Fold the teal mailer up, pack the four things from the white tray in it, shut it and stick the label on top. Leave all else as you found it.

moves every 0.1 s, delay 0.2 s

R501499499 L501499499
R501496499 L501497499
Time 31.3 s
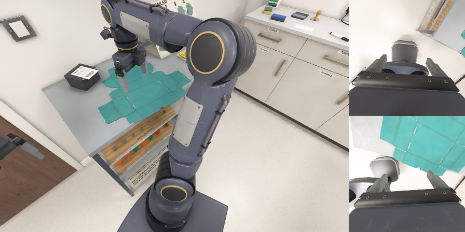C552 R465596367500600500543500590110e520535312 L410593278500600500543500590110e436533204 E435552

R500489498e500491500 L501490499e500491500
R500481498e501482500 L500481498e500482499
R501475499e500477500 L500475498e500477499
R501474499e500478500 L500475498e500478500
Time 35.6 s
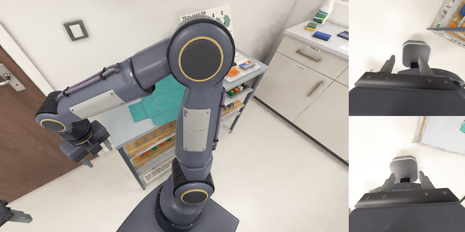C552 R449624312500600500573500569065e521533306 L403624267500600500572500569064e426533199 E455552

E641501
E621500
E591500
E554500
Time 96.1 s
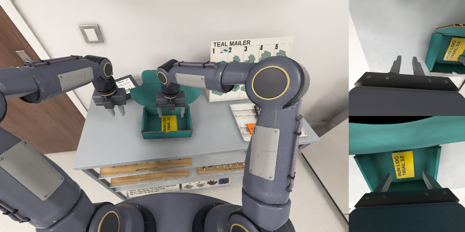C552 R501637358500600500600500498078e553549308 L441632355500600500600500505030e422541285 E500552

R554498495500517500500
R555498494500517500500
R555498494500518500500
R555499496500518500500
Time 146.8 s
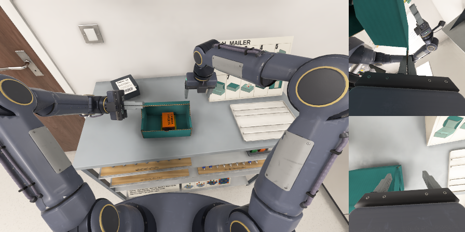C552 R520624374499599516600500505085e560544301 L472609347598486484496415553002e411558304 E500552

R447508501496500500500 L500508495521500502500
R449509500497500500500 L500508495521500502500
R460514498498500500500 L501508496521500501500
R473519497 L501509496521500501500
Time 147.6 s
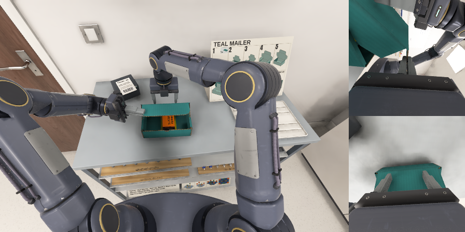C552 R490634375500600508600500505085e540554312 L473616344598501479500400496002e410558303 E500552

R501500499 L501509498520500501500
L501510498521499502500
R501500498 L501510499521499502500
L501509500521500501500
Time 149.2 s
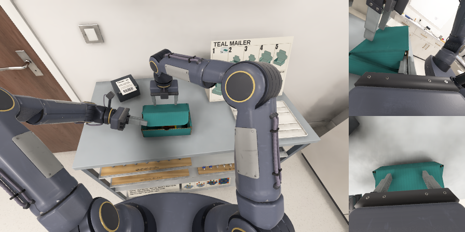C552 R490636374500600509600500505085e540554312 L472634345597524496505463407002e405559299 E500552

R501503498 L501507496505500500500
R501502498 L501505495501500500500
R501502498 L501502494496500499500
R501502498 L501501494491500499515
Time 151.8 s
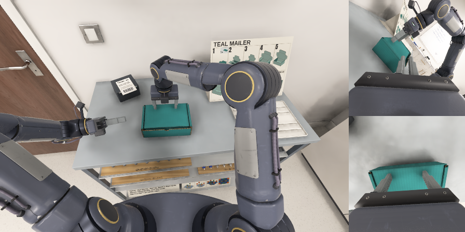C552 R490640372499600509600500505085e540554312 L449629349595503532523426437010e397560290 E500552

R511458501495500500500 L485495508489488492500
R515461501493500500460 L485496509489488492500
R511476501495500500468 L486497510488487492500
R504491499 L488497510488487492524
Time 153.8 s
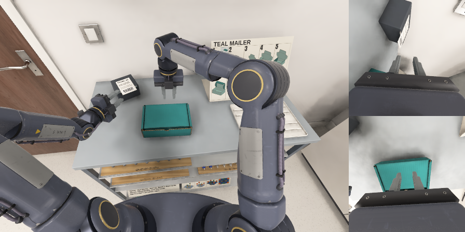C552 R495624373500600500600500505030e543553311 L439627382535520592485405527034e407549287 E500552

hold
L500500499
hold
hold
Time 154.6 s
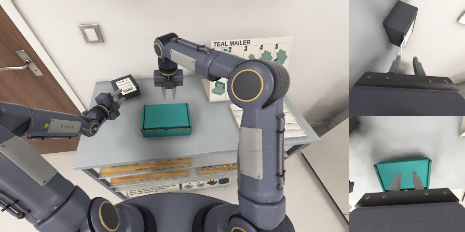C552 R495624373500600500600500505030e543553311 L440634388531523592481406529034e406554295 E500552

L504503518
L503499516
L503498510
hold
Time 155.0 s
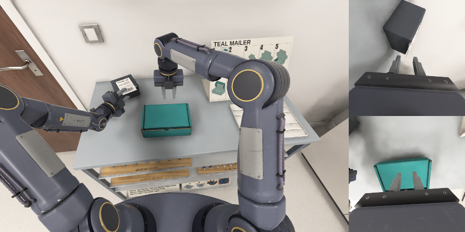C552 R495624373500600500600500505030e543553311 L441637396531522592481406529034e407559301 E500552

L501499499
L501499498500500501466
hold
L501499499500500500500
hold
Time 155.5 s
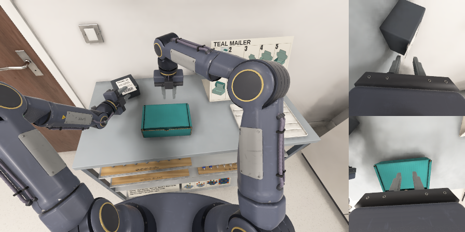C552 R495624373500600500600500505030e543553311 L441637397531523592482406529034e407559301 E500552

hold
hold
hold
hold
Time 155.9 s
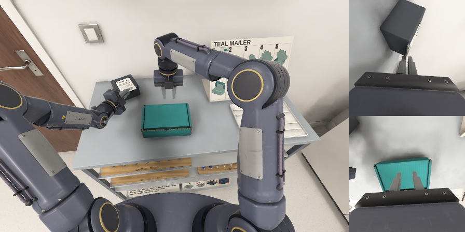C552 R495624373500600500600500505030e543553311 L441636398531522593482406528000e407559301 E500552

L507493489
L513484479
L521476466
L522474463
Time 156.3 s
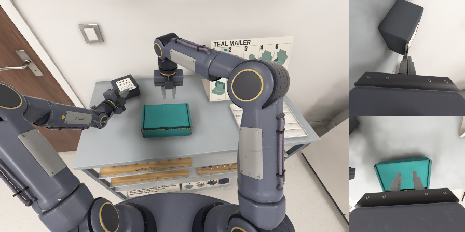C552 R495624372500600500600500505030e543553311 L443635395531522592482406529000e409555298 E500552

L526478463499504500500
R501500500 L527484463499508500500
L529490463499513499500
L530495464499517499500e494495483
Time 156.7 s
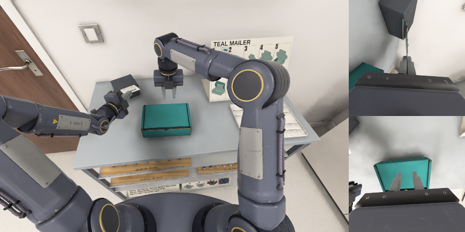C552 R495624373500600500600500505030e542553311 L452625380534523591483406530000e413545286 E500552

L532497463499519500500e493497486
L532497463499520500500e496497488
L533497464499519499500
L534498466499517499500
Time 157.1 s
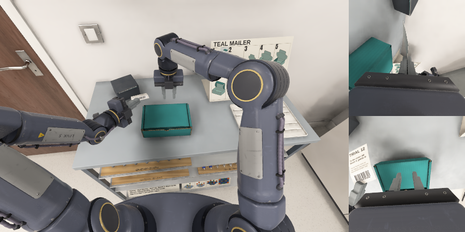C552 R495624373500600500600500505030e543553311 L465623365554524580490407535000e411543279 E500552

L541499475499512500500
L547500485500507500500
L548501491
L541502494
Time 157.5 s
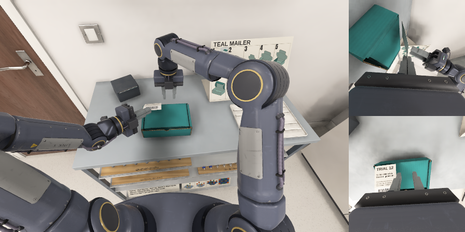C552 R495624373500600500600500505030e543553311 L481623353570525567497407538000e413543281 E500552

L525503496
L511503498
hold
hold
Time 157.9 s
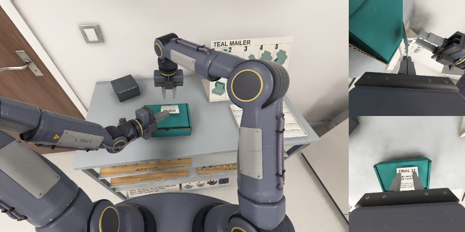C552 R495624373500600500600500505030e542553311 L494624351571525566497407537000e417544288 E500552

L500499499
hold
R500503499 L500501499
R500520499 L501507498
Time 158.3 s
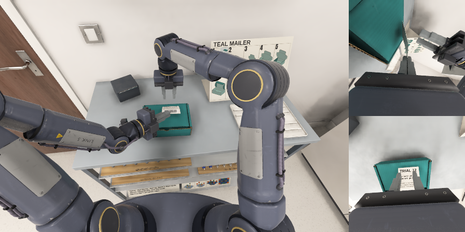C552 R495624373500600500600500505030e542553311 L495624351571525566497407537000e417544289 E500552

R501537498e502510510 L501514498
R501536499 L501518498
R500523499500499500500 L501517498
R500515499 L500511498
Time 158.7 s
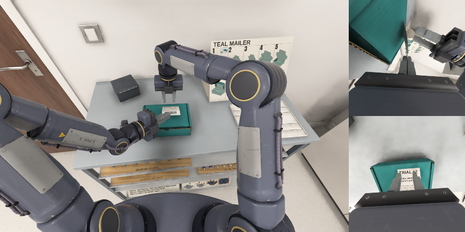C552 R495634373500600500600500505030e543556314 L495628351571524566497407537000e417548294 E500552

R501510499 L500503499500500500514
R501505499
R501502499 L501499498
hold
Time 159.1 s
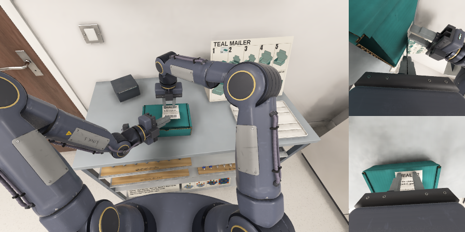C552 R495640373500600500600500506030e542557315 L495632351571525566497407537000e417550298 E500552

hold
hold
hold
hold
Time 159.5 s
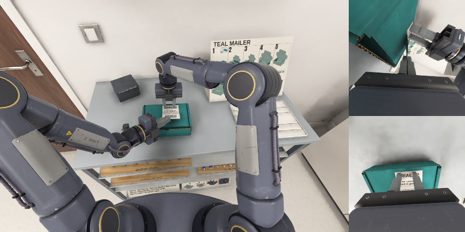C552 R495640373500600500600500506030e542557315 L495632351571525566497407538001e417550298 E500552

L500498498
L493495491
L484492484500500500536
L477489479
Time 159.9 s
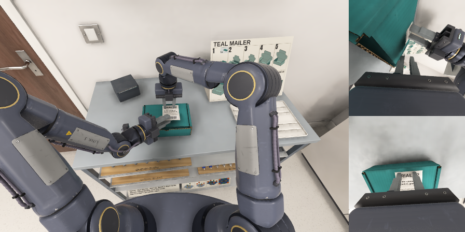C552 R494640373500600500600500506030e542557315 L494632350571524566497407537014e416549296 E500552

L473486477
R502497498 L467484481
R502493495 L465484482
R502492481 L464483481
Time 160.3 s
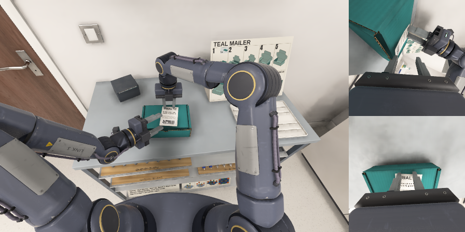C552 R494640373500600500600500506030e543557315 L484627343571524566497407537050e413542279 E500552

R502496469 L467484481
R502503475 L481490488
R501509489 L493496495
R501508498
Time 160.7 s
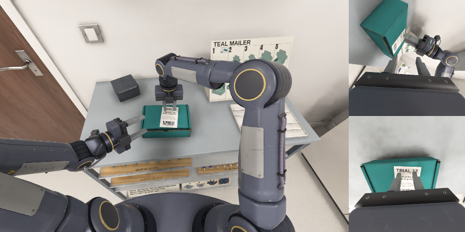C552 R495639364500600500600500506030e545551310 L470621335571525566497407537050e417536262 E500552

hold
R501497497
R501492493
R501491480
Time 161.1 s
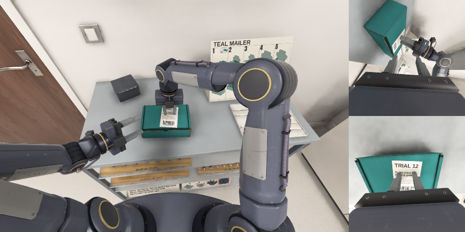C552 R495641363500600500600500506030e545551310 L469620335571525566497407537050e417536261 E500552

R502496469
R502504475
R501510489
R501508498
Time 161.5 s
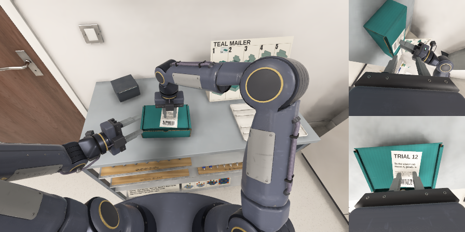C552 R496639354500600500600500506030e547547305 L469620335571524566497407537050e417536261 E500552

R501504499
R501502499
hold
hold
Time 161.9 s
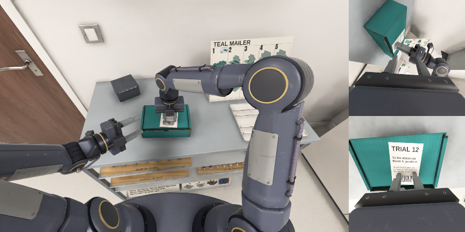C552 R496641354500600500600500506030e547547306 L469620335571525566497407537050e417536262 E500552

R505483498500500500520
R511465496
R523461493
R537471489
R545477487
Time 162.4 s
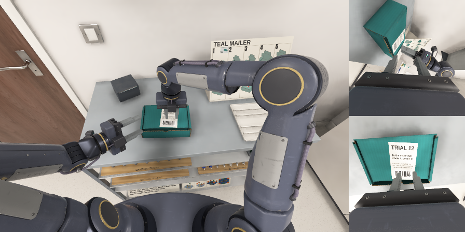C552 R500630352500600501600500506036e552543300 L469620335571524566497407537050e417536261 E500552

R548478487
R547479487
R543480488
R527488492
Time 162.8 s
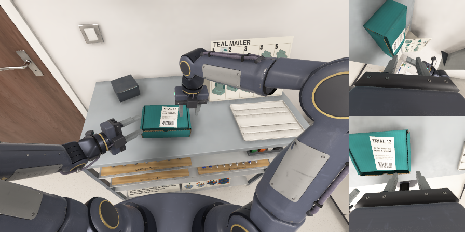C552 R520621347500600501600500506050e565538287 L469620335571525566497407537050e417536261 E500552

R510495496
hold
hold
L500499499
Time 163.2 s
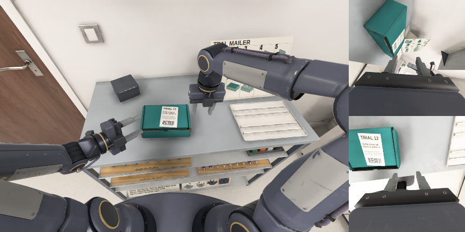C552 R527618345500600500600500506050e569536283 L469620335571525566497407537050e417536261 E500552

hold
hold
hold
hold
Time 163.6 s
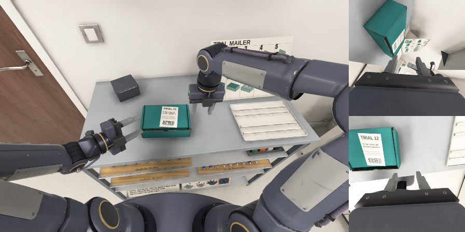C552 R526618345500600500600500506050e568536283 L469620335571525566497407537050e417536261 E500552

hold
hold
hold
hold
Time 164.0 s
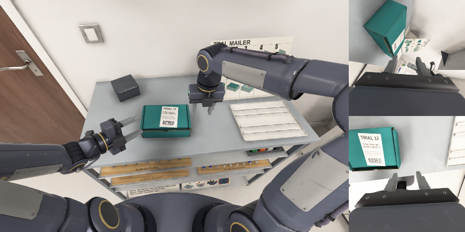C552 R526618345500600500600500506050e568536283 L469620335571525566497407537050e417536261 E500552

done
